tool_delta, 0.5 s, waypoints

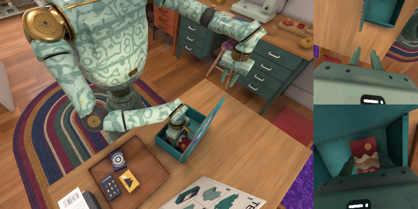R 106 716 344, 17 98 -12, -63 2 -77, 68. L 303 512 520, -7 99 -8, -78 -1 63, 30. Base. Camera 746, 0 79 61, 100 0 0

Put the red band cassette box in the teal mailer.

R499500507500500500516 L500500500 B500500500
